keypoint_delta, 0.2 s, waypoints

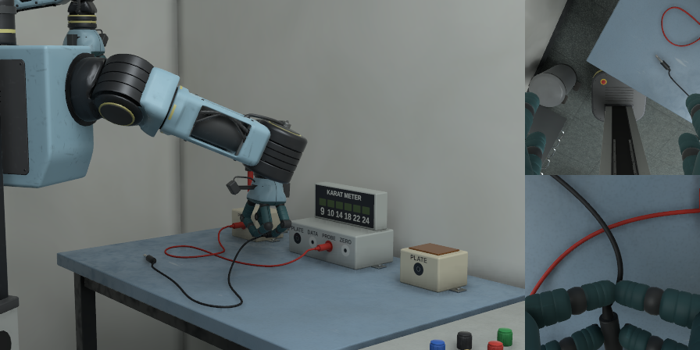R 1 393 1782, -6 100 -5, -49 1 87, 0, tips 19 -4 109, 19 8 109, -19 12 109, -19 -14 109. L -376 86 1835, 0 100 0, 93 0 -36, 112, tips 19 66 131, 19 -66 131, -19 -66 131, -19 66 131. Base. Camera 435, 0 14 99, 100 0 0

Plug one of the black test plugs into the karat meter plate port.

R507502506501500501501500501t500501499i500498499m500497499r500503499 L500500500 B500500500
